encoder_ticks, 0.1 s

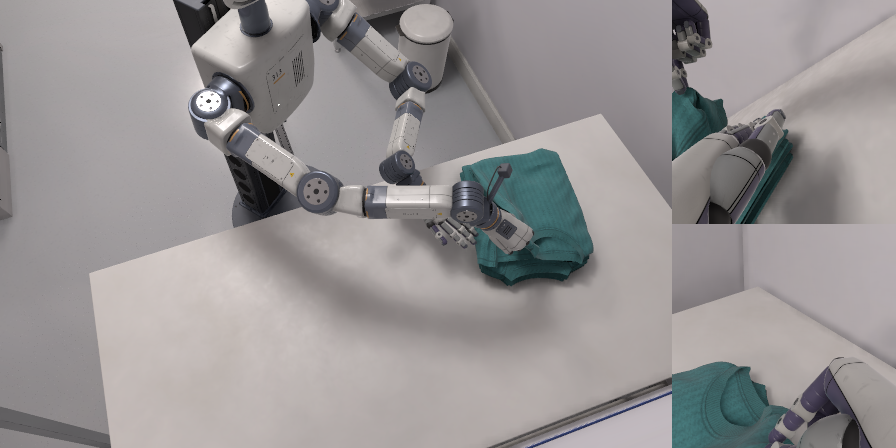R joints 83 7 -63 38 62 -54 47, 820 -31 190, 8 49 -87, 99 -16 0, 0, tips 16 37 126, 17 50 125, 6 45 63, -10 43 56, -22 41 51. L joints 56 10 -72 88 3 -71 67, 646 -63 42, 36 -5 -93, -92 12 -36, 29, tips 55 -104 74, 26 -142 99, 4 -153 102, -18 -145 98, -40 -123 85. Torso joints 634. Base. Camera 810 -722 1333, -29 37 -89, 83 56 -4
2994,2130,1331,2481,2759,1434,2584,0,16,37,126,17,50,125,6,45,63,-10,43,56,-22,41,51,2687,2163,1230,3044,2086,1237,2813,29,55,-104,74,26,-142,99,4,-153,102,-18,-145,98,-40,-123,85,634,0,0,2048

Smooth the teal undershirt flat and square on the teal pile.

2994,2131,1331,2481,2759,1434,2583,0,17,59,117,21,30,116,6,45,63,-10,44,55,-21,41,51,2685,2158,1231,3028,2077,1248,2819,29,55,-104,74,27,-144,97,4,-153,102,-18,-145,97,-40,-122,86,634,0,0,2048
